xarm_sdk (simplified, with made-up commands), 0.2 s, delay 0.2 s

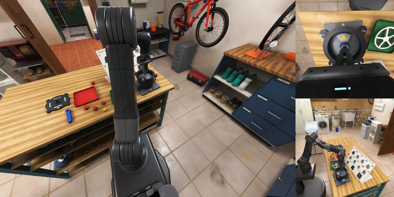R 549 -256 154, 0 0 -100, -24 97 0, 8. Base. Camera -95 -29 586, 62 -24 -74, -36 -93 0
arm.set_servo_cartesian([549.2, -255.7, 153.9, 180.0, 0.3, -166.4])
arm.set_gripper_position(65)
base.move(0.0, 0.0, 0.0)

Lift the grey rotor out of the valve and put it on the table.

arm.set_servo_cartesian([549.4, -256.3, 166.9, 180.0, 0.3, -166.4])
arm.set_gripper_position(0)
base.move(0.1, 0.2, 0.0)
